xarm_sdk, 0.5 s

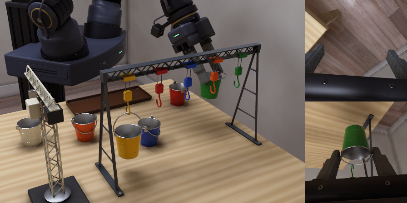R 612 -414 139, 55 -16 -82, 27 96 0, 56. L 442 -63 157, 0 0 -100, 0 100 0, 110. Camera 724 -1144 426, -29 85 -44, 94 33 2
right.set_servo_cartesian([611.7, -413.7, 138.6, -179.9, 34.7, 164.3])
right.set_gripper_position(430)
left.set_servo_cartesian([441.7, -63.0, 156.8, 179.9, -0.1, -180.0])
left.set_gripper_position(850)

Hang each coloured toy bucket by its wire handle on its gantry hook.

right.set_servo_cartesian([624.0, -410.7, 141.9, -180.2, 39.8, 151.6])
right.set_gripper_position(408)
left.set_servo_cartesian([441.9, -62.5, 156.7, 180.0, 0.0, -180.0])
